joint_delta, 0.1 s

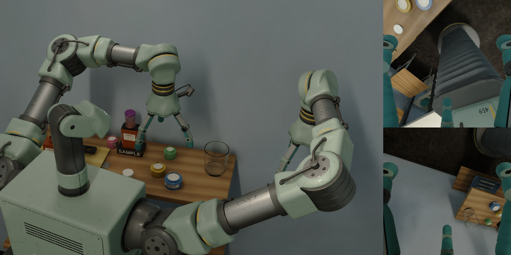R joints -15 125 28 96 -94 115 72, 397 -436 324, 0 0 -100, 0 100 0, 142, tips 0 -82 147, 71 41 147, -71 41 147. L joints 119 7 -84 95 -100 118 -38, 380 -50 306, 0 0 -100, 0 -100 0, 142, tips 0 82 147, 71 -41 147, -71 -41 147. Torso joints 401. Base. Camera -621 -528 1165, 75 29 -60, 39 -92 3

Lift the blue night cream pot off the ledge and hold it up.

R499502501501501500502500 L500502501502500499500500 B501488452
